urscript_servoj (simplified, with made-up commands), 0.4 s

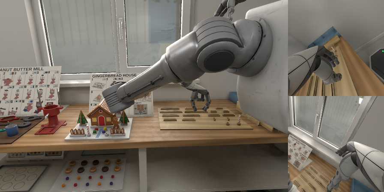R joints 97 57 -41 109 -103 93 -106, 539 -54 1395, 17 28 -94, 98 4 19, 104, tips 9 -10 133, 25 112 135, 7 113 135, -11 113 131. L joints 41 48 -47 131 78 -68 -18, 464 63 970, 0 -6 -100, 8 99 -6, 31, tips 15 -27 134, 26 -75 135, 6 -74 135, -11 -43 71. Torso joints 789. Base. Camera -309 477 1281, 95 -15 -27, -16 -99 -2
right: servoj([1.6995, 1.0015, -0.7181, 1.9059, -1.7963, 1.6249, -1.8510])
right: rq_move(0)
right: set_thumb([0.009, -0.010, 0.133])
right: set_index([0.025, 0.112, 0.135])
right: set_middle([0.007, 0.113, 0.135])
right: set_ring([-0.011, 0.113, 0.131])
left: servoj([0.7069, 0.8312, -0.8151, 2.2818, 1.3692, -1.1886, -0.3193])
left: rq_move(178)
left: set_thumb([0.015, -0.027, 0.134])
left: set_index([0.026, -0.075, 0.135])
left: set_middle([0.006, -0.074, 0.135])
left: set_ring([-0.011, -0.043, 0.071])
set_torso([0.789])
set_base([0.000, 0.000, 0.0000])

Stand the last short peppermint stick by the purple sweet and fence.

right: servoj([1.6992, 1.0022, -0.7172, 1.9072, -1.7958, 1.6244, -1.8503])
left: servoj([0.8554, 0.5882, -0.9381, 2.1453, 1.3485, -1.2284, -0.3333])
left: rq_move(179)
left: set_thumb([0.014, -0.027, 0.134])
left: set_middle([0.007, -0.074, 0.135])
left: set_ring([-0.011, -0.043, 0.070])
set_base([0.000, 0.000, 0.0004])
